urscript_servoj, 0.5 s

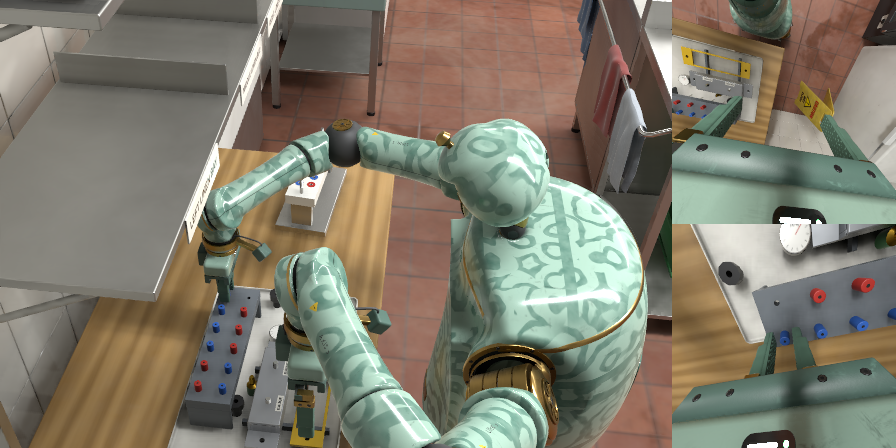R joints 89 31 -90 79 116 -102 81, 551 -180 97, 0 0 -100, 0 100 0, 24. L joints 157 53 -120 126 164 -108 98, 323 230 352, 0 1 -100, 0 100 1, 110. Torso joints 353. Base. Camera 233 870 1221, 7 -75 -66, -99 -11 2
servoj([1.5465, 0.5350, -1.5785, 1.3834, 2.0205, -1.7809, 1.4109]) # right
rq_move(200) # right
servoj([2.7436, 0.9285, -2.0964, 2.2056, 2.8649, -1.8908, 1.7100]) # left
rq_move(0) # left
set_torso([0.353])
set_base([0.000, 0.000, 0.0000])

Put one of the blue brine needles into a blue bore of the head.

servoj([1.5616, 0.5376, -1.5782, 1.3905, 2.0389, -1.7962, 1.4212]) # right
rq_move(235) # right
set_base([0.000, 0.000, -0.0002])
